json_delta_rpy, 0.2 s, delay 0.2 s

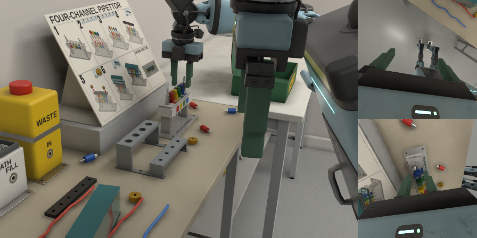R 434 -545 126, -1 -1 -100, -97 26 0, 32. L 291 222 325, 0 0 -100, 0 -100 0, 110. Base. Camera 330 660 502, 8 -92 -38, -99 -10 4

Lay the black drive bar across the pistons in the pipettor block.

{"right": {"position": {"x": 15.0, "y": 38.1, "z": 14.7}, "grip": 0.46}}
